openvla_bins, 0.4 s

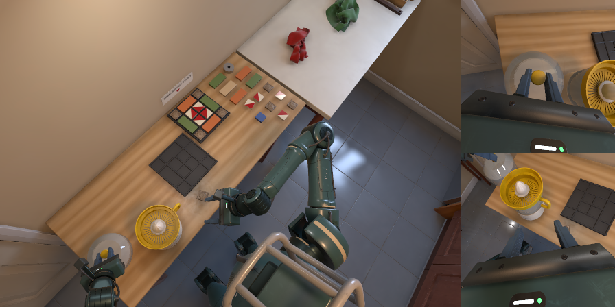R -73 191 887, -72 26 65, -1 -93 36, 62. L -414 333 875, -37 -24 90, 88 -41 25, 27. Base. Camera 1144, 9 -36 -93

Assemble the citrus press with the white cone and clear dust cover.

128 128 128 128 128 128 144 159 94 76 125 138 153 55 128 128 128
